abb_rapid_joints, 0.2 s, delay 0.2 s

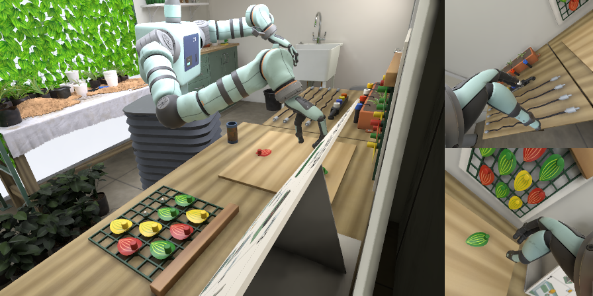R joints 33 55 1 90 66 -103 67, 551 -489 120, 0 0 -100, 87 -49 0, 26, tips 13 20 104, 20 58 105, 6 58 105. L joints 93 36 -64 111 100 -122 131, 468 -3 224, 0 0 -100, -100 0 0, 81, tips 13 10 103, 18 -89 104, 3 -90 105. Torso joints 260. Camera 500 -1109 412, -24 86 -45, 97 23 -7
T_ROB_R: MoveAbsJ [32.7,55.0,0.8,89.8,66.4,-103.2,66.8], vmax, fine, tool0;
T_ROB_R: g_MoveTo 25.7;
T_ROB_R: Set_thumb [12.6,19.9,104.4];
T_ROB_R: Set_index [20.2,58.1,104.9];
T_ROB_R: Set_middle [5.5,58.3,104.9];
T_ROB_L: MoveAbsJ [93.1,36.0,-63.6,110.7,100.5,-122.5,131.1], vmax, fine, tool0;
T_ROB_L: g_MoveTo 80.6;
T_ROB_L: Set_thumb [12.7,10.3,103.3];
T_ROB_L: Set_index [17.8,-89.0,104.3];
T_ROB_L: Set_middle [3.4,-89.5,105.2];
Set_torso [259.9];

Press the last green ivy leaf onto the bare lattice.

T_ROB_R: MoveAbsJ [39.6,46.8,-7.0,80.1,53.2,-101.1,76.8], vmax, fine, tool0;
T_ROB_R: g_MoveTo 26.2;
T_ROB_R: Set_thumb [12.5,20.0,104.4];
T_ROB_R: Set_middle [5.5,58.0,104.8];
T_ROB_L: MoveAbsJ [93.2,36.0,-63.6,110.8,100.6,-122.5,131.2], vmax, fine, tool0;
